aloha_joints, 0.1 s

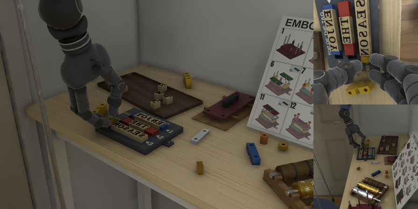R joints 76 11 -126 114 -73 -44 50, 518 -33 50, 30 -13 -95, -80 50 -32, 10, tips 0 -17 177, 15 16 178, -15 16 178. Torso joints 894. Base. Camera -155 -378 423, 86 28 -43, 31 -95 -2
[1.319, 0.193, -2.206, 1.989, -1.269, -0.764, 0.866, 0.07, 0.000, -0.017, 0.177, 0.015, 0.016, 0.178, -0.015, 0.016, 0.178, 0.894, 0.000, 0.000, 0.000]

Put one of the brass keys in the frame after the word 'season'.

[1.313, 0.195, -2.208, 1.983, -1.262, -0.768, 0.857, 0.07, 0.000, -0.017, 0.177, 0.015, 0.016, 0.178, -0.015, 0.015, 0.178, 0.894, 0.000, 0.000, 0.000]
